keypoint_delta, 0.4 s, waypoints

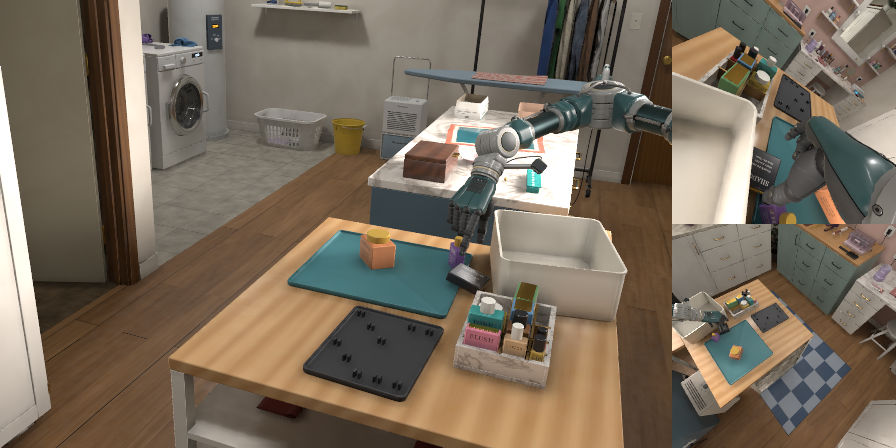R 308 517 1222, -3 100 -5, -55 -6 -83, 57, tips 15 -2 125, 15 96 126, 6 43 74, -10 40 66, -21 39 60. Base. Camera 618, 2 37 93, 100 -4 0

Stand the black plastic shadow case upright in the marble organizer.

R500538500497500498502501505t500500500i500500500m500500500r500500500l500500500 B500500500
